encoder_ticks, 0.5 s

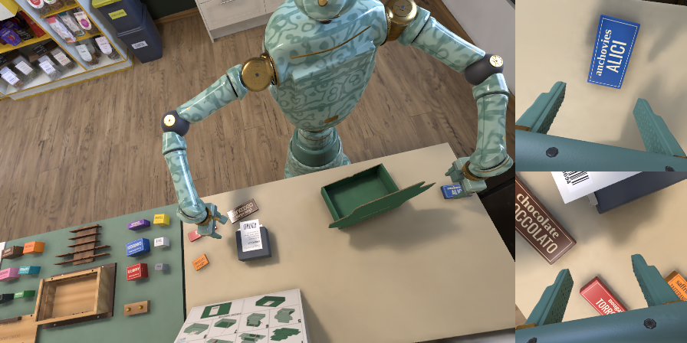R joints 48 86 -63 83 117 -75 -56, 387 -576 96, 12 10 -99, 94 -32 8, 67. L joints 75 39 -83 71 107 -97 136, 549 286 78, -1 0 -100, 96 -28 -1, 78. Torso joints 395. Base. Camera 687 -324 1061, -43 -3 -90, 31 93 -19
2599,3023,1328,2991,3381,1191,1405,67,2902,2487,1106,2854,3265,945,3592,78,395,0,0,2048

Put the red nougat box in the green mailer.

2665,2925,1308,2647,3412,1065,1003,67,2903,2486,1107,2852,3266,946,3598,78,395,0,0,2048
